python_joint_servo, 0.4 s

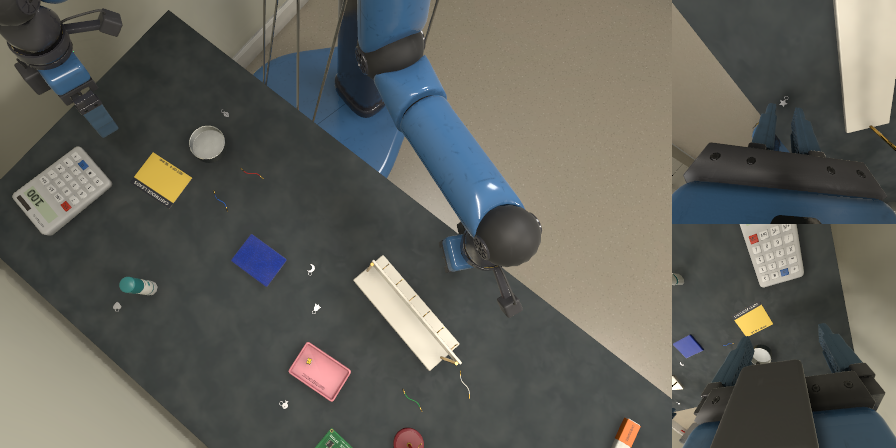R joints -29 17 105 0 -114 29, 486 13 153, 13 7 -99, 0 -100 -7, 94. L joints 76 0 107 0 -107 166, 167 558 44, 0 0 -100, 88 -47 0, 24. Torso joints 757. Base. Camera 392 502 832, -12 -15 -98, -78 63 0
right.servo_j([-0.511, 0.305, 1.826, 0.000, -1.982, 0.512])
right.gripper.move(0.094)
left.servo_j([1.323, 0.007, 1.864, -0.001, -1.873, 2.896])
left.gripper.move(0.024)
torso.move(0.757)
base.move(0.000, 0.000, 0.000)

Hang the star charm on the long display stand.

left.servo_j([1.324, 0.003, 1.859, -0.002, -1.863, 2.891])
